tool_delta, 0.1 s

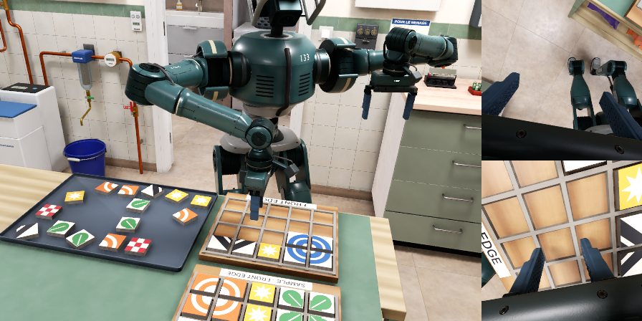R 58 576 850, 0 100 -2, -22 -1 -98, 50. L 428 396 1079, 0 100 0, -100 0 -5, 110. Base. Camera 640, 1 46 89, 100 -3 0

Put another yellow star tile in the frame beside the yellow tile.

R442476500500499500500 L500500500500500500500 B500500500
